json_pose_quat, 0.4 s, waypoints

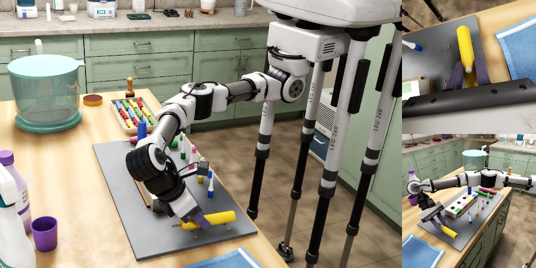R 765 248 48, -58 17 -79, 28 96 0, 25. Camera 1312 873 692, -57 -68 -45, -78 62 6
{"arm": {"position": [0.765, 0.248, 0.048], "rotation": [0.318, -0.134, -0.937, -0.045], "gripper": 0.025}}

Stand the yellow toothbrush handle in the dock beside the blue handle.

{"arm": {"position": [0.756, 0.206, 0.137], "rotation": [0.084, -0.145, -0.986, -0.019], "gripper": 0.001}}
